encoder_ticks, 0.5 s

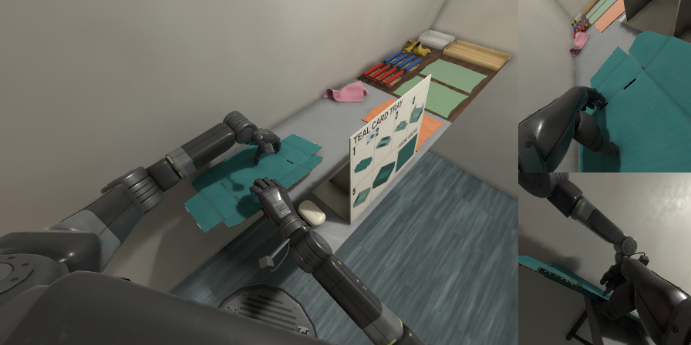R joints 8 18 -54 110 -23 -18 39, 377 104 871, 52 52 -67, 47 48 74, 32, tips 14 23 125, 21 70 125, 4 70 125, -12 71 122, -28 72 109. L joints 47 25 -51 77 45 -57 5, 579 118 827, 2 0 -100, -85 53 -2, 87, tips 10 5 123, 22 -98 124, 4 -96 125, -12 -97 122, -28 -95 107. Torso joints 328. Base. Head 14 52. Camera 69 19 1412, 58 15 -80, 24 -97 0
2144,2252,1437,3295,1791,1839,2489,32,14,23,125,21,70,125,4,70,125,-12,71,122,-28,72,109,2585,2338,1471,2925,2559,1400,2104,87,10,5,123,22,-98,124,4,-96,125,-12,-97,122,-28,-95,107,328,0,0,2048,2208,2640

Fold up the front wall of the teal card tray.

2121,2281,1449,3325,1791,1851,2491,14,17,38,121,21,70,125,4,70,125,-12,71,122,-28,72,109,2570,2333,1467,2922,2544,1415,2121,71,35,-9,125,21,-95,126,4,-97,125,-12,-97,122,-28,-97,106,328,0,0,2048,2208,2640
